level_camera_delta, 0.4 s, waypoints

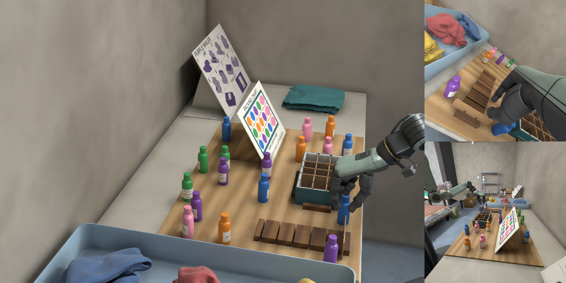R 340 783 1157, -9 100 2, -96 -9 28, 5, tips 19 39 148, 21 73 150, 8 52 90, -13 48 79. Base. Camera 908, 0 46 89, 100 0 0

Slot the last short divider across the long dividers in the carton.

R501530477499515500501t500500500i500500500m500500500r500500499 B500500500
